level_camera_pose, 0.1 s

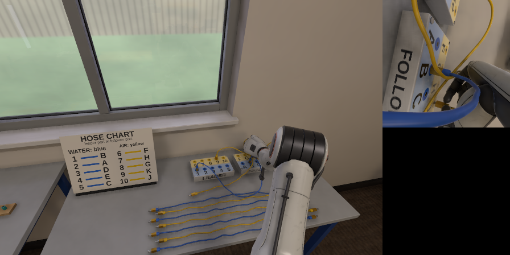R 413 706 812, 61 50 61, -72 3 69, 0, tips 21 51 156, 26 78 157, 9 64 89, -15 61 79, -31 59 72. Base. Camera 774, 0 56 83, 100 0 0
R603676453561550561428503569000t500500500i500500500m500500500r500500500l500500500 B500500500

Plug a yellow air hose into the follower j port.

R603676453562550561428504570000t506523487i504479487l501500500
